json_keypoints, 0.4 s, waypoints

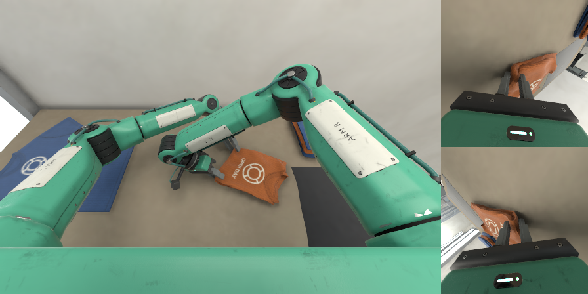R 449 8 825, -3 -68 -74, 36 68 -64, 21. L 573 -58 825, -41 -52 -75, -27 -72 64, 20. Base. Head 0 52. Camera 131 1 1408, 61 0 -79, 0 -100 0
{"right": {"points": [452.7, 88.9, 913.4, 441.4, -6.0, 838.0, 456.1, 21.6, 812.1]}, "left": {"points": [622.2, 3.9, 915.4, 567.7, -72.7, 838.3, 578.7, -43.8, 812.3]}, "base": [0.0, 0.0, 0.000], "head": [-0.001, 0.907]}

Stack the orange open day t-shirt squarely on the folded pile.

{"right": {"points": [454.6, 93.4, 910.6, 446.2, 2.3, 831.6, 456.4, 21.1, 813.8]}, "left": {"points": [623.8, 8.0, 912.1, 570.7, -64.5, 831.3, 578.5, -44.1, 812.9]}}
